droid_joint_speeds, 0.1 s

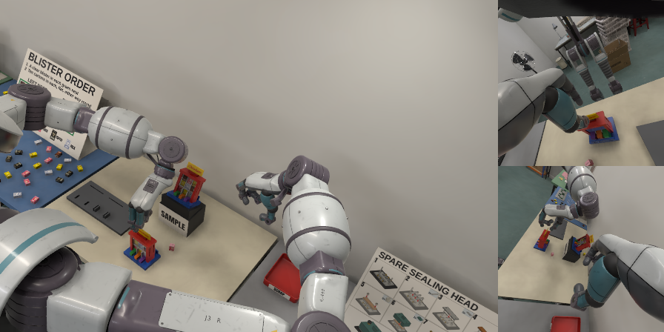R joints 94 70 -81 104 113 -65 -46, 617 -321 331, 1 -1 -100, 27 96 -1, 31, tips 24 22 135, 24 94 137, 9 54 93. L joints 83 26 -88 96 115 -94 -99, 484 -17 167, -11 -1 -99, 98 18 -11, 16, tips 21 -32 153, 23 -83 155, 9 -55 93. Torso joints 547. Base. Camera -224 -643 1274, 69 30 -66, 53 -83 17

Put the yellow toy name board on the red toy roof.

[-0.02, -0.01, -0.01, -0.01, 0.00, 0.01, 0.00, 0.74, 0.000, 0.000, 0.000, 0.000, 0.000, 0.000, 0.000, 0.000, 0.000, 0.12, 0.44, 0.05, 0.63, -0.02, 0.04, 0.19, 0.87, 0.000, 0.000, 0.000, 0.000, 0.000, 0.000, 0.000, 0.000, 0.000, 0.006, 0.000, 0.000, 0.00]
